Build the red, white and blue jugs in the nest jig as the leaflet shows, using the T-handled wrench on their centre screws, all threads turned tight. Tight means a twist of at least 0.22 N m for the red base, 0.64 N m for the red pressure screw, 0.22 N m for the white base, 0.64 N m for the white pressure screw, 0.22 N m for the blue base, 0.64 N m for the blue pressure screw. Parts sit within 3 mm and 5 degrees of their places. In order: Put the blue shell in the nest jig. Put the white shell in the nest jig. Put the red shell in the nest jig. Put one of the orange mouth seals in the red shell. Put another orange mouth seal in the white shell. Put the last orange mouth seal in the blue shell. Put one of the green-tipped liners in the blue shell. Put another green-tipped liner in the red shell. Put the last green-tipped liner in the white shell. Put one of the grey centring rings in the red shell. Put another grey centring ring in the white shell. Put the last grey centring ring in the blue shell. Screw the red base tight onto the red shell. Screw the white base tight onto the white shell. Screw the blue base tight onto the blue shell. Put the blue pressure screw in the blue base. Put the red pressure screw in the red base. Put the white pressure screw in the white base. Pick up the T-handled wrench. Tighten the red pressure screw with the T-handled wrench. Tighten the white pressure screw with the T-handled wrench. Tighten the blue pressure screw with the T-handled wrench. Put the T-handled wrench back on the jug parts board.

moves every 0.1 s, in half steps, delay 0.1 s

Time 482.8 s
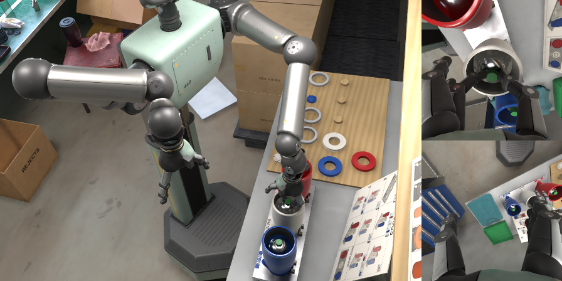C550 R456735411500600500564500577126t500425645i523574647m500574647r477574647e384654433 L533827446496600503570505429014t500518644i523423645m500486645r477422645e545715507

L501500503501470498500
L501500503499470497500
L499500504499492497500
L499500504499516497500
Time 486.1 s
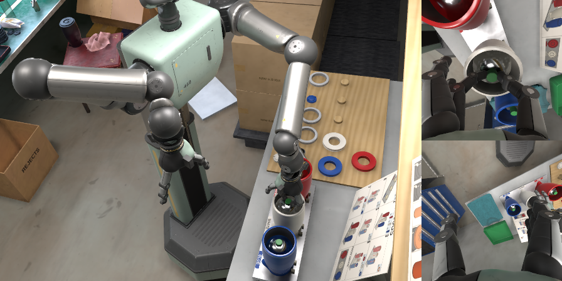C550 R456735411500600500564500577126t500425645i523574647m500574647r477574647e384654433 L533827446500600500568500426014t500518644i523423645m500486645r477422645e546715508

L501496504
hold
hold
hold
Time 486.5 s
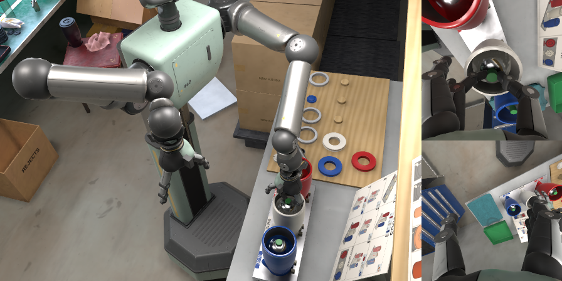C550 R456735411500600500564500577126t500425645i523574647m500574647r477574647e384654433 L533826446501600499568499426014t500518644i523423645m500486645r477422645e547715509

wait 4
L501498503
hold
hold
hold
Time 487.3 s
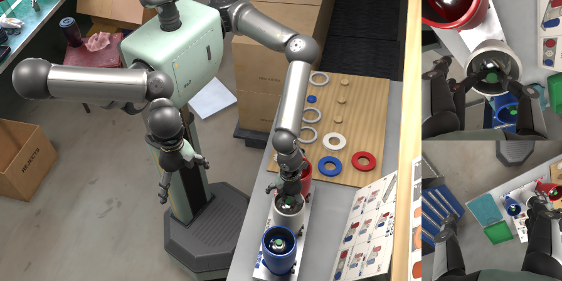C550 R456735411500600500564500577126t500425645i523574647m500574647r477574647e384654433 L533826446501600499568499426014t500518644i523423645m500486645r477422645e547715509

L499498502
L499500502
L499500502499484497500
L499500502498456499500
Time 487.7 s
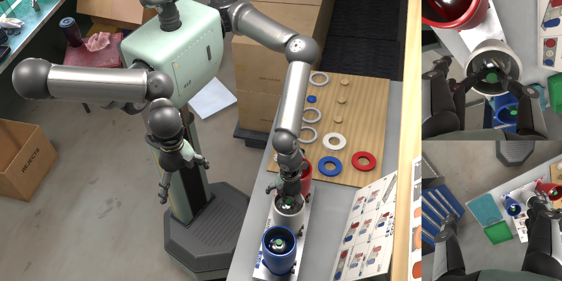C550 R456735411500600500564500577126t500425645i523574647m500574647r477574647e384654433 L533827446501600499571499430014t500518644i523423645m500486645r477422645e546716509

L499500502498438499500
L501502503498432499500
L501502503498462499500
L501502504498516499500
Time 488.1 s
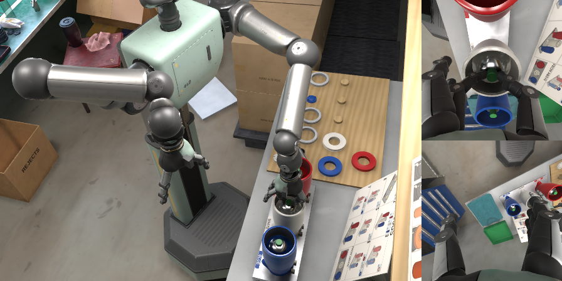C550 R456735411500600500564500577126t500425645i523574647m500574647r477574647e384654433 L533827446501600499593499463014t500518644i523423645m500486645r477422645e548720510

L499500504499556497500
L499500502499570497500
L499500504501572498500
L501502504501570498500
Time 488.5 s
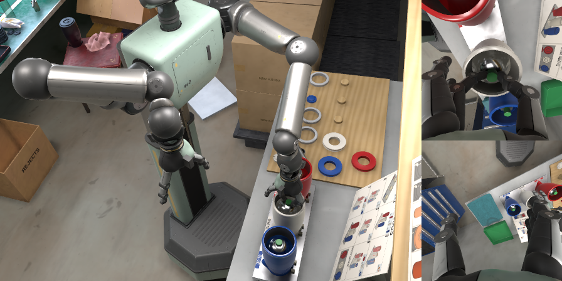C550 R456735411500600500564500577126t500425645i523574647m500574647r477574647e384654433 L533827445501600499567499426014t500518644i523423645m500486645r477422645e547716509

L499502504501570498500
L499500504499572497500m500534482
L499498504498540499500
L499498504498482499500
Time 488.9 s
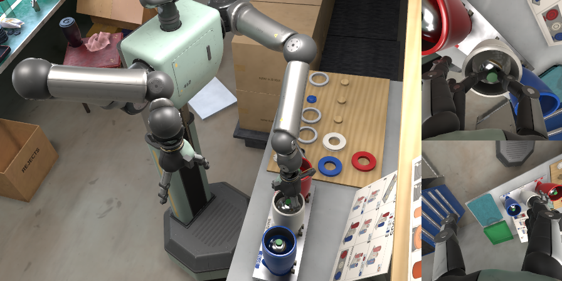C550 R456735411500600500564500577126t500425645i523574647m500574647r477574647e384654433 L533827445501600499529499404014t500518644i523423645m500486645r477422645e545713508

L499500504498444499500
L499500502498432499500
L499500502498430499500
L499500502498430499500
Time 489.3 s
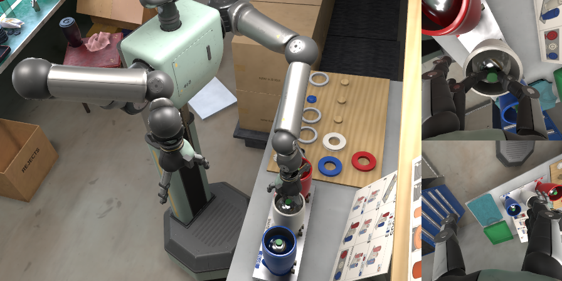C550 R456735411500600500564500577126t500425645i523574647m500574647r477574647e384654433 L533827445502600499568498427014t500518644i523423645m500486645r477422645e547717509

L499502504497430501500
L499502504497428501500
hold
L499500502498514499500
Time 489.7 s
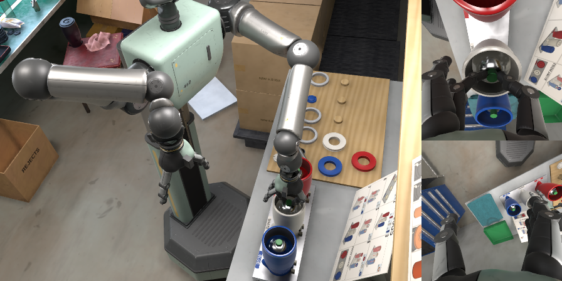C550 R456735411500600500564500577126t500425645i523574647m500574647r477574647e384654433 L533827446501600499593499463014t500518644i523423645m500486645r477422645e548722510

L501500503501556498500
L499500504501570498500
L501502504501554498500
L501500504498526499500
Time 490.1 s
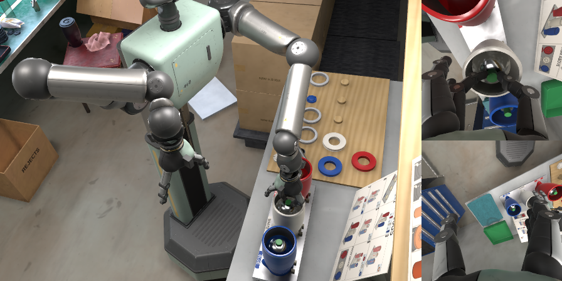C550 R456735411500600500564500577126t500425645i523574647m500574647r477574647e384654433 L533827445501600499570499429014t500518644i523423645m500486645r477422645e547718509

L499500504498508499500
hold
hold
hold
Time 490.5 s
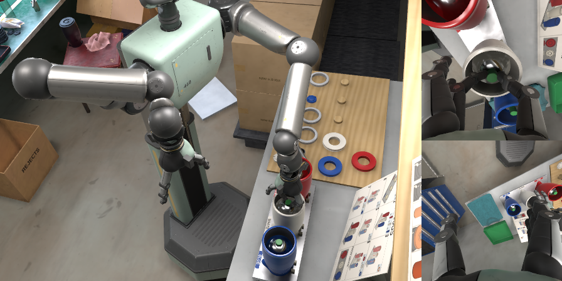C550 R456735411500600500564500577126t500425645i523574647m500574647r477574647e384654433 L533827446501600499567498426014t500518644i523423645m500486645r477422645e547718509

hold
hold
hold
hold
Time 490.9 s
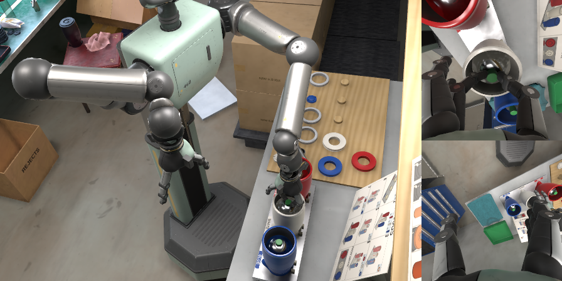C550 R456735411500600500564500577126t500425645i523574647m500574647r477574647e384654433 L533827446501600499567499426014t500518644i523423645m500486645r477422645e547718509

hold
L501504504500500500500
L501506504500520500500
L499506504500548500500
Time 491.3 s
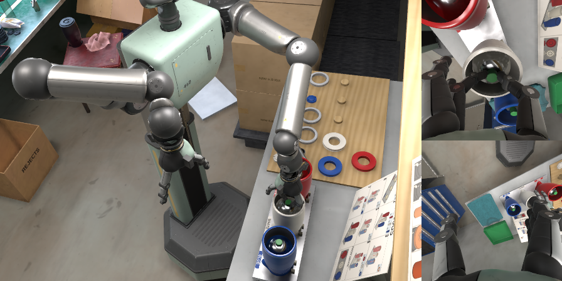C550 R456735411500600500564500577126t500425645i523574647m500574647r477574647e384654433 L533828446501600499563499422014t500518644i523423645m500486645r477422645e547718509

L499506504501566498500
L499506504501568498500
L499504504500530500500
L499504504500474500500
